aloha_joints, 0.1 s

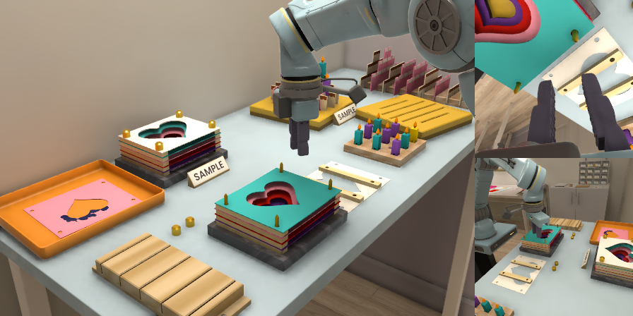R joints 13 38 -12 72 -20 90 -107, 604 -199 914, -8 2 -100, 82 -57 -8, 24. Torso joints 366. Base. Camera 172 467 1264, 59 -69 -42, -76 -65 -2
[0.231, 0.660, -0.213, 1.257, -0.342, 1.575, -1.872, 0.34, 0.366, 0.000, 0.000, 0.000]

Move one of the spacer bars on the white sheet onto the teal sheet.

[0.249, 0.666, -0.250, 1.252, -0.307, 1.560, -1.761, 0.34, 0.366, 0.000, 0.000, 0.000]
